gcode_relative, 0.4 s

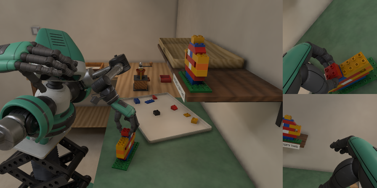R 404 -441 464, 58 42 -70, 80 -12 59, 96, tips 15 -12 123, 21 106 124, 4 106 125, -13 107 122, -28 104 102. L 475 -110 125, 2 0 -100, -100 7 -2, 26, tips 15 -26 124, 24 -66 125, 6 -67 125, -10 -42 56, -22 -42 51. Base. Camera 683 -865 621, -17 91 -39, 98 19 1

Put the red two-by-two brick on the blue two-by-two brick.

T2 G91 G1 X-0.2 Y0.0 Z-10.9 A0.0 B0.0 C0.0 S10.6
